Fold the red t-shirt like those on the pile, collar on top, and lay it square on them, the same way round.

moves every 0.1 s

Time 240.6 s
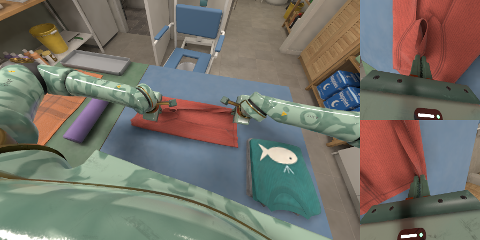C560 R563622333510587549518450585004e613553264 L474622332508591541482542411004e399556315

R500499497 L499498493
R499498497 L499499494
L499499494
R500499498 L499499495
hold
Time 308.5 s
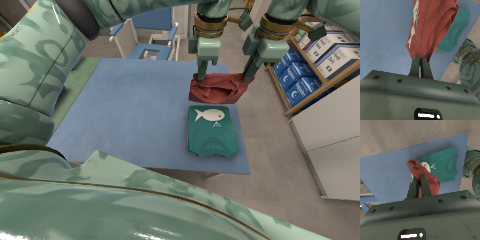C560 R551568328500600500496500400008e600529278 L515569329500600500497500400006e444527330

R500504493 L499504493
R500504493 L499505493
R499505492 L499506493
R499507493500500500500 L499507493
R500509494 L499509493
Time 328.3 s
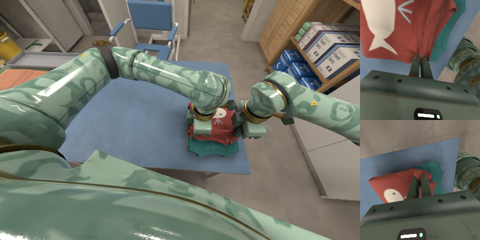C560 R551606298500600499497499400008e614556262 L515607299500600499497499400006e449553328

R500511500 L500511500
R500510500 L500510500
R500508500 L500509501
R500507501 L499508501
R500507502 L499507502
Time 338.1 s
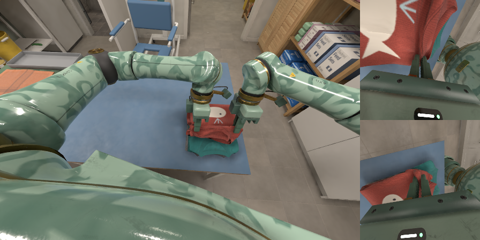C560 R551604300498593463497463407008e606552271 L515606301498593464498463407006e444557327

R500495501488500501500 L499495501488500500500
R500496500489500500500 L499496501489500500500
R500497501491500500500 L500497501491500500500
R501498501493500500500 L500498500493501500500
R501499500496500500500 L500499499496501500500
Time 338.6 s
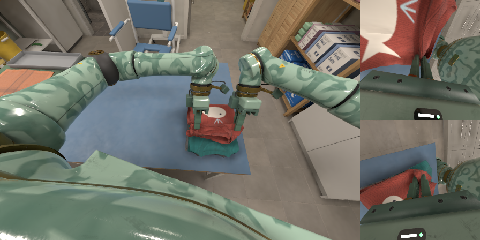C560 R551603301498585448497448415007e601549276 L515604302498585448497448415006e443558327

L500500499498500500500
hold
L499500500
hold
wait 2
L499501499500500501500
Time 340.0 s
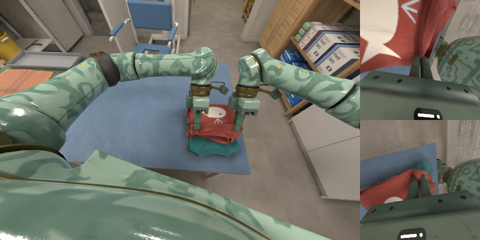C560 R551604301498585447497447415007e600549276 L514605302498585447498447415006e443559327

R500505500 L500505500
R500506500 L500505500
R500506500 L500505500
R500506500 L500504500500500499500
R500505500 L500504500
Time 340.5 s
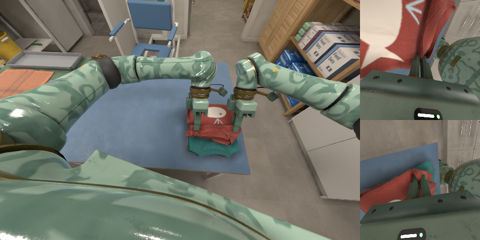C560 R551607302498585447497447415007e600551276 L515608302498585447497447415006e443561326

R500503500 L499503500
L499502500
hold
hold
L500500500
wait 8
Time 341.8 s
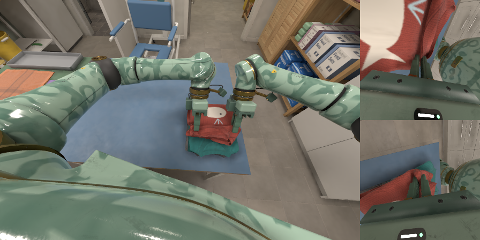C560 R551608302498585447497447415007e599552276 L515609303499585447497447415006e443561326

R500500499500500500511 L499500499500500500511
R500500498502500500500 L499499498502500500500
R500499497504500500516 L500499497505500500514
R500498497505500500500 L500498497506500500500
R500497497505500500509 L500498497505500500509
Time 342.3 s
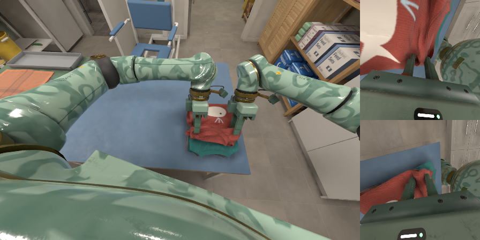C560 R551608301498588452497452412035e602552275 L515608302499588453497453412034e443561326

R499497496505499499500 L500498497505500500500e501500500
R499498496505500499508 L500498496505501500509
R500498497506500500500 L500498496505500500500
R500498497506500500509 L500497496506500500509
R500498496505500500500 L500497497506500500500
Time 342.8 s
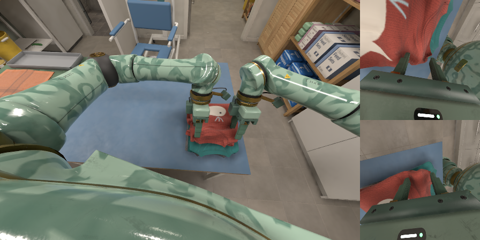C560 R551606299499592462497462408052e605552272 L515607300499593462497462407052e443559327

R500498496505500500508 L500498497505500500509
R500498497505500500500 L500498497505500500500
R500498497504500500500 L500498497505500500500
R499498498503499500500
L499499499
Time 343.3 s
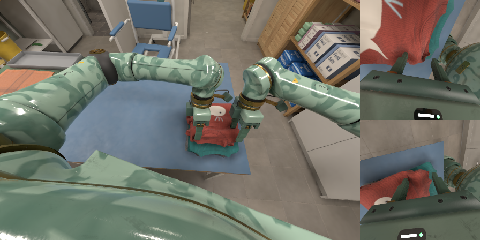C560 R551606298499595469497469405060e608553269 L515607299499595469497469405061e444557327

R500499500500500500500
hold
R500499500500500500497 L500499499501500500497
R498497502502500500500 L499498500502500500500
R497495505504500500500 L497497501504500500500
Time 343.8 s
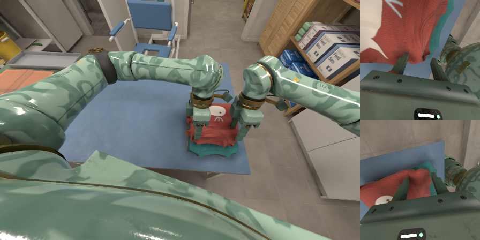C560 R551605298499596471497471404057e608552269 L514606299499596471497471404058e444557327

R496493508505500500500 L495496502505500500500
R494492510506501500493 L494496502506500500494
R493493511507501500500 L494496503507500499500
R492495513507500500497 L494497503508500499497
R490498516507500499500 L493498502508500500500
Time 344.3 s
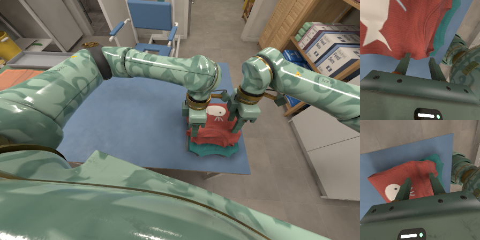C560 R547602305499598482496482402047e606551271 L511604300500599484497484401049e442553328

R488500519507500499497 L492499502507500500496
R486500522508500500500 L491500503507500500500
R485500523508500500497 L491501502507500500497
R487501521507500500500 L492502501506500500500
R489502518507500500500 L493503502506500500500
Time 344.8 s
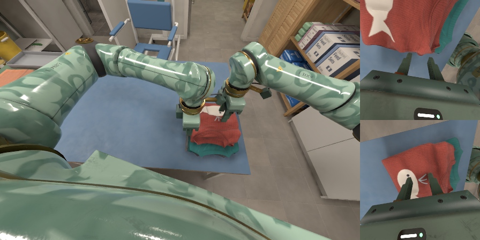C560 R540602316500600495496495400041e600551276 L507605302500600496497496400042e439551329

R492503512506500500500 L496503501505500500500
R496503507 L499503500
R498505504 L500505500
R498507502 L499506500e499508498
R499507501501500500500 L499505499e499508498
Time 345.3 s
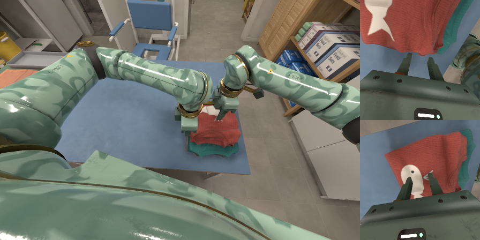C560 R538605320500600499496499400041e597553278 L506608302500600500497500400042e438553328

R500505500 L500504499
R500503499
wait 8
R500500500
hold
R500501499
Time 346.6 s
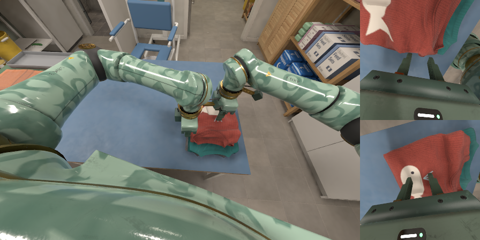C560 R538607320500600500496500400041e597554277 L506609302500600500497500400042e438554328

hold
hold
R500500500
R500501500
hold
hold
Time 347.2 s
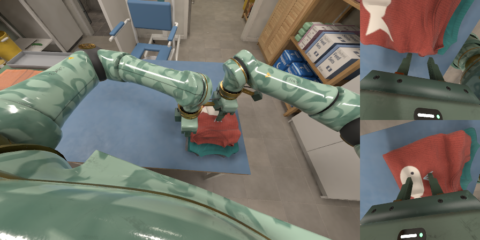C560 R538607320500600500496500400041e597555277 L506609302500600500497500400042e438554328

R499500499
hold
R500500500
R500500500
hold
R500500499
hold
R500501500
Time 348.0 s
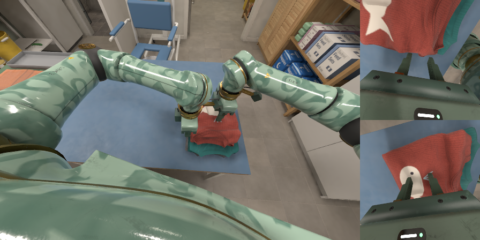C560 R538608320500600500496500400041e597555277 L506609302500600500497500400042e438554328

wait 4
R500500499
hold
hold
R500500500
R500501500
hold
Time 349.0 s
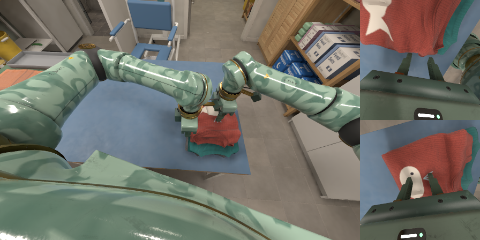C560 R538608320500600500496500400041e597555277 L506609302500600500497500400042e438554328

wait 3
R500500499
R500501499
hold
R500500500500500500497
R500500500500500500509
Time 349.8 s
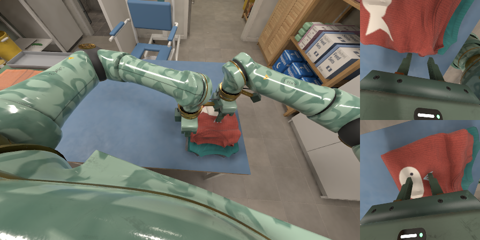C560 R538609320500600500496500400040e597556277 L506609302500600500497500400042e438554328

hold
hold
R500501499
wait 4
R500500500
hold
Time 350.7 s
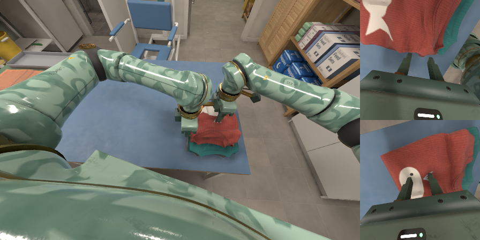C560 R538609320500600500496500400040e597556277 L506609302500600500497500400042e438554328

hold
R499501499
hold
R500500500
R500500500
hold
L501500499
L502502499501500500500
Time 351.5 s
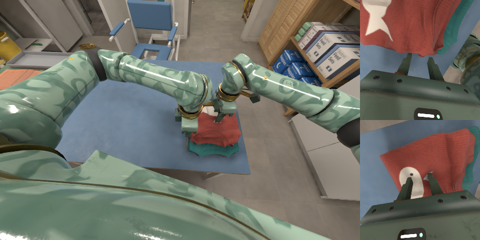C560 R538610320500600500496500400040e596556277 L506609302500600500497500400042e439554328

L502503498
R500501500 L501504498
L501505498
R500500499 L500505499
L500505500
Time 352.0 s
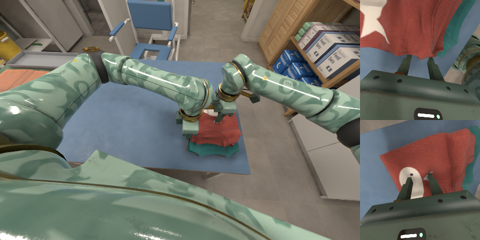C560 R538610320500600500496500400040e596556277 L507612301500600500497500400042e440556328

L500505500
R500501500 L500505499
L500505499
L500505500
L500504500
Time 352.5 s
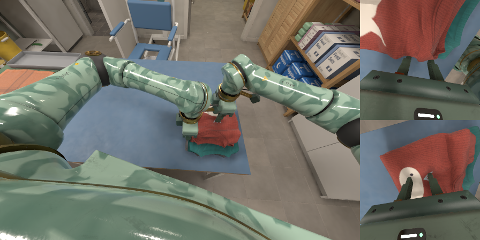C560 R538610320500600500496500400040e596556277 L507615301500600500497500400042e439558327

L500503500
L500502499
hold
hold
R500501500
L500500500500500500492
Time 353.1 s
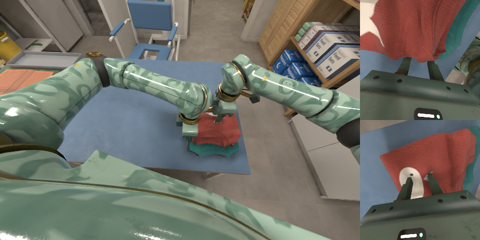C560 R538610320500600500496500400040e596556277 L507615301500600501497500400042e439559327

hold
hold
hold
hold
hold
hold
R500501499
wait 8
R500501500
hold
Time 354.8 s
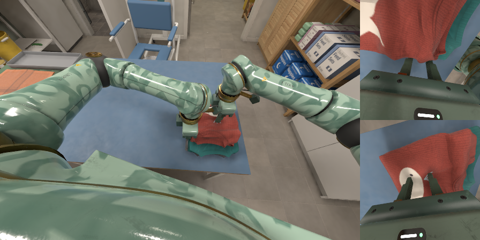C560 R538611320500600500496500400040e596557277 L507615301500600500497500400034e439559327

hold
hold
hold
hold
hold
hold
hold
hold
hold
hold
hold
hold
hold
hold
hold
hold
hold
hold
hold
hold
hold
hold
hold
hold
hold
hold
hold
hold
hold
hold
hold
hold
L500499500500500500492
hold
hold
hold
hold
L500500499
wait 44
L500500500500500500492
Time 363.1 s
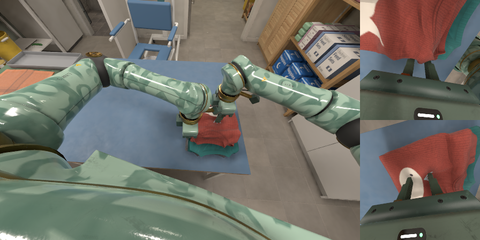C560 R538611320500600500496500400040e596557277 L507615301500600500497500400026e439559327

hold
hold
hold
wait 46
L500499499500500500492
hold
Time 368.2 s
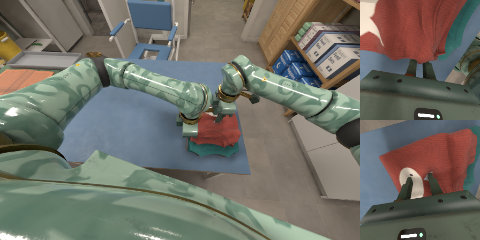C560 R538611320500600500496500400040e596557277 L507615301500600500497500400010e439559327

hold
L499500500500500500495
L499500500500500500495
L500500500
hold
hold
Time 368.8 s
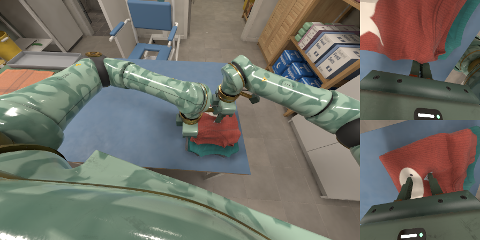C560 R538611320500600500496500400040e596557277 L507615301500600500497500400004e439559327

L500500500500500500490
hold
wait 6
L499500499
L499500498
L499499496
